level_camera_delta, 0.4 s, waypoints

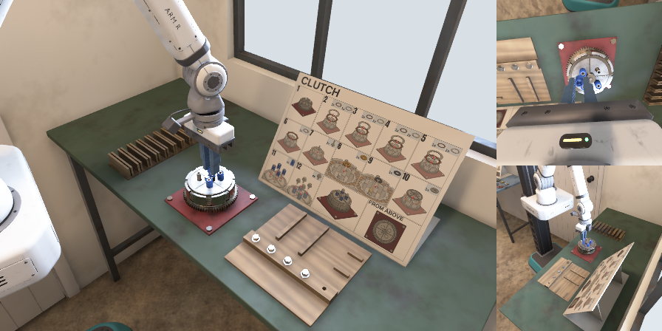R -81 537 674, 0 100 0, -73 0 69, 15. Camera 672, 0 62 78, 100 -1 0

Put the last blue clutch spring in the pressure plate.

R465513528500500501485
